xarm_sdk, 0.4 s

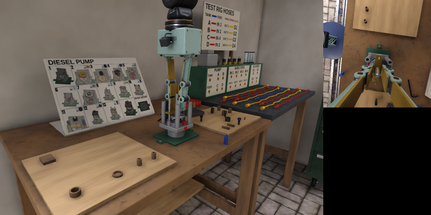R 606 -67 113, 0 0 -100, 100 2 0, 28. Camera 141 435 283, 71 -65 -26, -68 -74 1
arm.set_servo_cartesian([606.5, -66.5, 112.9, 179.9, 0.1, 91.4])
arm.set_gripper_position(135)

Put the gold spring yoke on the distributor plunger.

arm.set_servo_cartesian([606.8, -66.5, 120.2, 179.8, 0.1, 91.4])
arm.set_gripper_position(175)
